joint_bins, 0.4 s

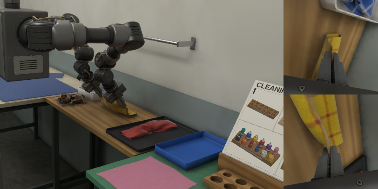R joints 92 11 -126 109 -59 -45 -83, 553 -123 69, 59 0 -80, 80 -1 59, 3. L joints 92 7 -125 107 -61 -44 99, 554 98 69, 59 0 -80, 80 0 59, 3. Torso joints 748. Base. Camera -415 -1451 598, 61 74 -27, 78 -62 5

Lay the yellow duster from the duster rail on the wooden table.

123 118 114 136 124 112 152 0 116 123 126 135 114 109 148 6 127 128 128 128
